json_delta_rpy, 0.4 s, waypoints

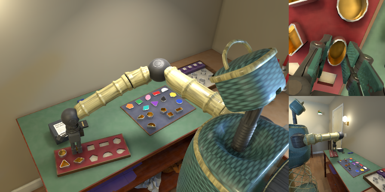R 738 230 45, -1 0 -100, 93 -36 -1, 30. Camera -117 576 1156, 55 -53 -65, -67 -75 4

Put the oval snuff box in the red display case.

{"arm": {"position": {"x": -0.3, "y": -0.1, "z": -0.5}, "rotation": {"roll": 0.0, "pitch": 0.0, "yaw": 0.5}, "grip": 0.36}}
